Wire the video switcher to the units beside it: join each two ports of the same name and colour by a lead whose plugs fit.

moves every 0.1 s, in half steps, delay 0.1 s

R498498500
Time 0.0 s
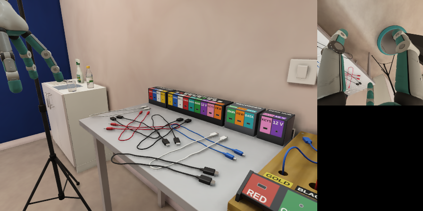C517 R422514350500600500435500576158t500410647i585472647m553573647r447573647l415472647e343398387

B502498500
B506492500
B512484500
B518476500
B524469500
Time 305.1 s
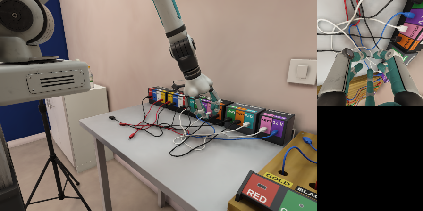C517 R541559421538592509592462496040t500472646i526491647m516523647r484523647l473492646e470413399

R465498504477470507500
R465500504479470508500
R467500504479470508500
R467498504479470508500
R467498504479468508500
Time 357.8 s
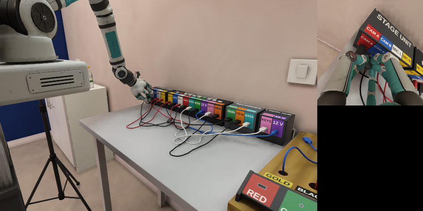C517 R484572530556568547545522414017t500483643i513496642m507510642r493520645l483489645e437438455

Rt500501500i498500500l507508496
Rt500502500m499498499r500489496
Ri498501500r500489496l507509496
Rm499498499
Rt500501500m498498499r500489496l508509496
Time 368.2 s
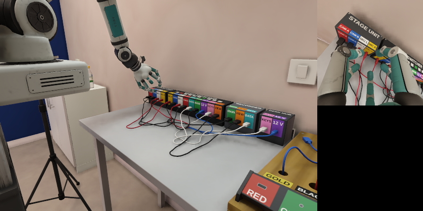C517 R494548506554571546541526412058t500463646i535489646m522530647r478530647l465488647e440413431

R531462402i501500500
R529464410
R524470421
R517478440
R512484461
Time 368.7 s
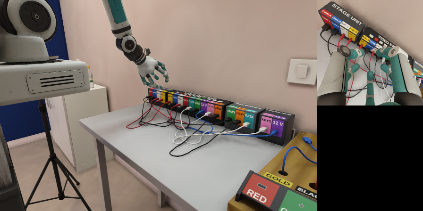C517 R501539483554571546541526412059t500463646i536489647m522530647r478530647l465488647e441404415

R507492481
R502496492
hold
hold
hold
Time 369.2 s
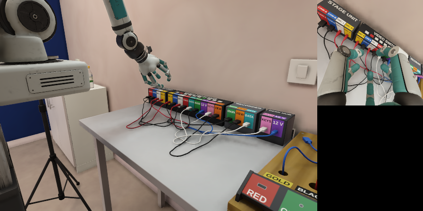C517 R502538480554571546541526412059t500463646i536489647m522530647r478530647l465488647e441403414

hold
hold
hold
hold
hold
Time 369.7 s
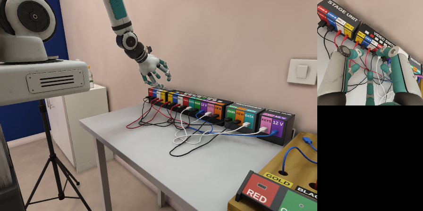C517 R502538480554571546541525412059t500463646i536489647m522530647r478530647l465488647e441403414

hold
hold
hold
hold
hold
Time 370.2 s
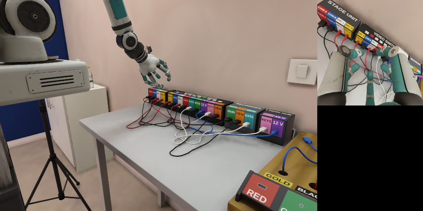C517 R502538480554571546541525412059t500463646i536489647m522530647r478530647l465488647e441403414

done
